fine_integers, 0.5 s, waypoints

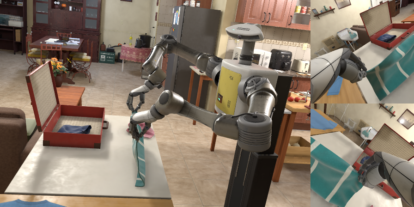R 541 -239 233, 4 5 -100, 100 -1 4, 1, tips 18 46 131, 25 62 135, 7 63 135, -11 59 131. L 586 172 258, -5 -26 -96, -93 37 -5, 0, tips 18 -48 133, 25 -62 136, 6 -57 133, -11 -55 131. Base. Camera 830 1331 762, -24 -93 -29, -97 21 11
54053,-23910,23303,-22258,-22070,-1070,88,1803,4590,13131,2524,6245,13474,699,6350,13459,-1096,5924,13115,58573,17226,25780,16431,-24345,2764,0,1819,-4759,13256,2492,-6185,13550,647,-5714,13309,-1114,-5538,13132,0,0,0

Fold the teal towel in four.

58197,-24417,19616,-22181,-21823,-745,0,1806,5406,12833,2392,5497,13196,670,5920,13273,-1097,5920,13116,62720,16742,22127,16454,-24202,2349,8,1919,-5964,12765,2295,-5104,13148,647,-5659,13278,-1116,-5601,13132,3,-1,-1
